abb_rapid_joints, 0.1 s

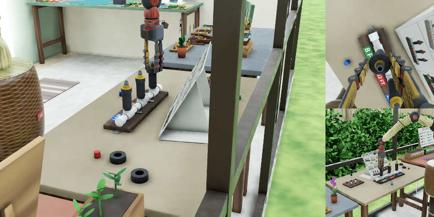R joints -25 27 30 77 1 45 150, 610 278 156, 0 1 -100, 82 -57 -1, 49. Torso joints 278. Base. Camera 797 -1336 633, -8 92 -38, 100 9 -1
MoveAbsJ [-25.4,27.4,30.1,76.7,0.6,45.5,149.8], vmax, fine, tool0;
g_MoveTo 49.2;
Set_torso [278.3];
Set_base [0.0,0.0,0.0];

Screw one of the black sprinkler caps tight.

MoveAbsJ [-25.5,27.3,30.2,76.8,-0.1,45.6,151.3], vmax, fine, tool0;
g_MoveTo 39.6;
Set_base [-0.1,-0.1,0.0];
